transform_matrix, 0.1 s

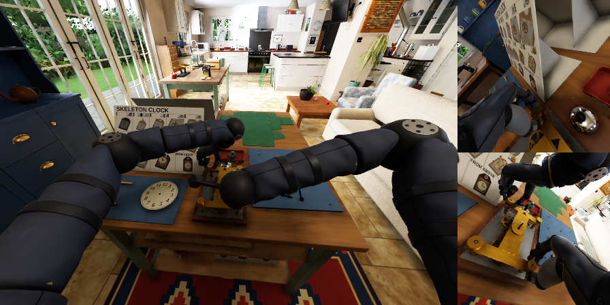R 437 -5 84, 1 0 -100, 98 -19 1, 17, tips 13 30 124, 24 62 126, 6 63 125, -10 43 56, -22 42 51. L 614 114 84, 0 0 -100, -28 -96 0, 21, tips 15 -28 124, 23 -64 126, 7 -64 126, -10 -40 66, -21 -39 60. Base. Camera 137 5 509, 80 5 -60, 6 -100 0
right matrix: 0.190 0.982 0.007 0.437 0.982 -0.190 0.000 -0.005 0.001 0.006 -1.000 0.084; gripper: 0.017; thumb: 0.013 0.030 0.124; index: 0.024 0.062 0.126; middle: 0.006 0.063 0.125; ring: -0.010 0.043 0.056; little: -0.022 0.042 0.051
left matrix: 0.959 -0.283 -0.004 0.614 -0.283 -0.959 0.000 0.114 -0.003 0.001 -1.000 0.084; gripper: 0.021; thumb: 0.015 -0.028 0.124; index: 0.023 -0.064 0.126; middle: 0.007 -0.064 0.126; ring: -0.010 -0.040 0.066; little: -0.021 -0.039 0.060
base: 0.000 0.000 0.000

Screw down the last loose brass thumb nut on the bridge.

right matrix: 0.145 0.989 0.006 0.438 0.989 -0.145 -0.001 -0.005 0.000 0.006 -1.000 0.084; gripper: 0.022; thumb: 0.014 0.027 0.124; index: 0.024 0.065 0.126; middle: 0.006 0.066 0.125; ring: -0.010 0.042 0.056; little: -0.021 0.041 0.051
left matrix: 0.943 -0.334 -0.003 0.614 -0.334 -0.943 0.000 0.114 -0.003 0.001 -1.000 0.084; gripper: 0.004; thumb: 0.015 -0.031 0.124; index: 0.023 -0.061 0.126; middle: 0.007 -0.061 0.126; ring: -0.010 -0.041 0.065
